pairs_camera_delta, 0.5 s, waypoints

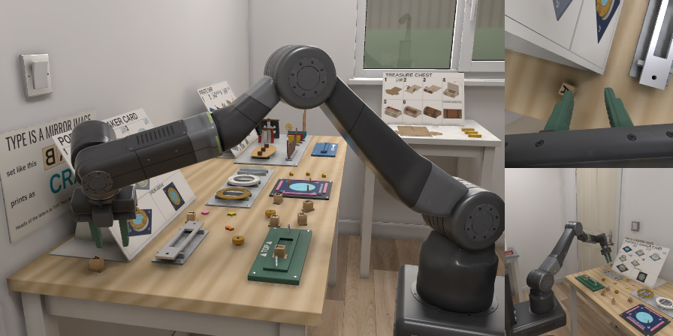R -278 143 947, -4 79 61, 99 -4 12, 40. Base. Camera 452, -1 -97 -26

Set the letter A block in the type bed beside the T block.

position x=-39 y=+26 z=+5 rotation rx=-1.1 ry=+27.4 rz=+7.7 | base forward=+0 left=+0 turn_left=+0.0
